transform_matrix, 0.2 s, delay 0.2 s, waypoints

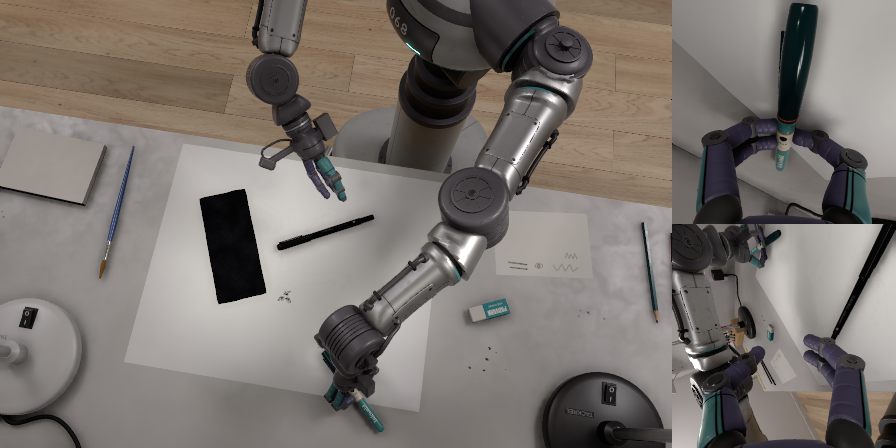R 356 145 878, 0 79 -61, 0 -61 -79, 31, tips 0 -21 96, 8 21 97, -8 21 97. L 485 371 752, 16 29 -94, -98 -3 -18, 9, tips 0 11 84, 8 -9 86, -8 -9 85. Camera 529 384 1624, -19 -26 -95, -81 58 0
right matrix: 1.000 0.004 -0.001 0.356 0.003 -0.607 0.795 0.145 0.002 -0.795 -0.607 0.878; gripper: 0.031; thumb: 0.000 -0.021 0.096; index: 0.008 0.021 0.097; middle: -0.008 0.021 0.097
left matrix: 0.082 -0.983 0.161 0.485 -0.958 -0.033 0.286 0.371 -0.276 -0.178 -0.945 0.752; gripper: 0.009; thumb: 0.000 0.011 0.084; index: 0.008 -0.009 0.086; middle: -0.008 -0.009 0.085

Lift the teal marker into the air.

right thumb: 0.000 -0.022 0.095
left matrix: 0.083 -0.983 0.162 0.486 -0.958 -0.033 0.286 0.371 -0.276 -0.178 -0.945 0.751; gripper: 0.000; thumb: 0.000 0.002 0.078; index: 0.008 0.000 0.080; middle: -0.008 -0.001 0.081
